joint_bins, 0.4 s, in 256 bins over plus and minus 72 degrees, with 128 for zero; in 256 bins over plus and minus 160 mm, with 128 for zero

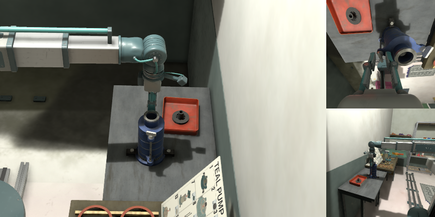R joints -4 88 126 126 0 -88 -171, 758 55 159, 0 0 -100, -8 -100 0, 26. Torso joints 706. Base. Camera 745 -977 1252, 3 68 -73, 100 0 4

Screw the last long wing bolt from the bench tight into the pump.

128 128 128 128 128 128 128 0 128 128 128 128
